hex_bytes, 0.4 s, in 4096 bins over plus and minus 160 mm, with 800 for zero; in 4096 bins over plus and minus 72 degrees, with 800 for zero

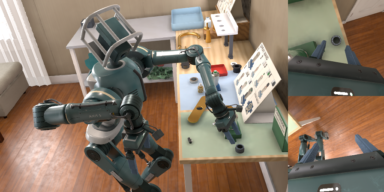R -104 696 678, 0 100 0, -34 0 -94, 110. L 300 948 996, 40 87 -28, -57 0 -82, 59. Base. Camera 1023, -7 55 83, 99 13 0

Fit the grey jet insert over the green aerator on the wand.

8008008008008008000007FE8038767FC80D80976C800800800
